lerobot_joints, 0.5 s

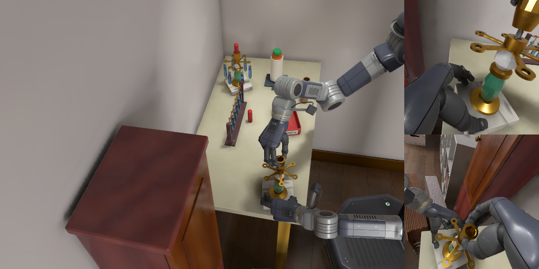R joints 0 52 -28 80 43 -88 3, 537 48 217, -17 20 -96, 75 66 0, 24, tips 15 28 124, 23 67 125, 6 67 125, -10 43 56, -22 42 51. L joints 54 27 -69 76 78 -45 -5, 540 82 45, -4 -77 -64, -99 12 -8, 76, tips 15 -1 124, 24 -92 125, 6 -92 125, -10 -40 66, -22 -39 60. Torso joints 585. Base. Camera 724 829 1215, 5 -68 -73, -99 5 -11
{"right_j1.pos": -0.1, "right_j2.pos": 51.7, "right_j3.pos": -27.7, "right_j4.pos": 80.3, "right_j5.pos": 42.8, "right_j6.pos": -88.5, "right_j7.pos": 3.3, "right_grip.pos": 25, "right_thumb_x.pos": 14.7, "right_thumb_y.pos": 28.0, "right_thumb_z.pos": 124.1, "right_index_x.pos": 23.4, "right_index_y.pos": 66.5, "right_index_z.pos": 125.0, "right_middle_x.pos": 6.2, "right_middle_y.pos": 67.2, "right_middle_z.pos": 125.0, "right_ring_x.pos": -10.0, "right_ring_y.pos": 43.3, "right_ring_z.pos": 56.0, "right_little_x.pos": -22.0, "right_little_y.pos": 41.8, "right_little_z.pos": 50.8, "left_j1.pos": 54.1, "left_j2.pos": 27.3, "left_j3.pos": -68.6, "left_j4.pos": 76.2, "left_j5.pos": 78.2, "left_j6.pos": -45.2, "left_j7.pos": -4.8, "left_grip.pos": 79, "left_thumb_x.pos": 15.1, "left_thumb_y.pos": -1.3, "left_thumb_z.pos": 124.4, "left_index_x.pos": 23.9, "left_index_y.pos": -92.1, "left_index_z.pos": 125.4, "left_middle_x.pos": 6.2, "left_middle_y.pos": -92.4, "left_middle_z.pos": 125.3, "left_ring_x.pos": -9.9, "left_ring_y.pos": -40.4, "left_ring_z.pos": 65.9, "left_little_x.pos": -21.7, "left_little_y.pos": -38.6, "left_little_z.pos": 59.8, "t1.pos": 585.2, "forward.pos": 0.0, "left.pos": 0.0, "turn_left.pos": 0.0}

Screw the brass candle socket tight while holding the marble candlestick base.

{"right_j1.pos": 0.0, "right_j2.pos": 50.4, "right_j3.pos": -27.9, "right_j4.pos": 80.3, "right_j5.pos": 41.8, "right_j6.pos": -87.3, "right_j7.pos": 3.6, "right_grip.pos": 9, "right_thumb_x.pos": 16.5, "right_thumb_y.pos": 46.8, "right_thumb_z.pos": 118.1, "right_index_x.pos": 22.3, "right_index_y.pos": 58.7, "right_index_z.pos": 122.8, "right_middle_x.pos": 6.0, "right_middle_y.pos": 57.3, "right_middle_z.pos": 121.1, "right_ring_x.pos": -10.2, "right_ring_y.pos": 43.1, "right_ring_z.pos": 55.8, "right_little_x.pos": -21.6, "right_little_y.pos": 41.8, "right_little_z.pos": 50.7, "left_j1.pos": 53.1, "left_j2.pos": 26.8, "left_j3.pos": -68.1, "left_j4.pos": 74.1, "left_j5.pos": 79.5, "left_j6.pos": -44.4, "left_j7.pos": -7.3, "left_grip.pos": 79, "left_thumb_x.pos": 13.7, "left_thumb_y.pos": -0.9, "left_thumb_z.pos": 124.4, "left_index_x.pos": 23.9, "left_index_y.pos": -92.3, "left_index_z.pos": 125.4, "left_middle_x.pos": 6.1, "left_middle_y.pos": -92.6, "left_middle_z.pos": 125.3, "left_ring_x.pos": -10.0, "left_ring_y.pos": -40.4, "left_ring_z.pos": 66.0, "left_little_x.pos": -21.5, "left_little_y.pos": -38.6, "left_little_z.pos": 59.8, "t1.pos": 585.0, "forward.pos": 0.0, "left.pos": 0.0, "turn_left.pos": 0.0}
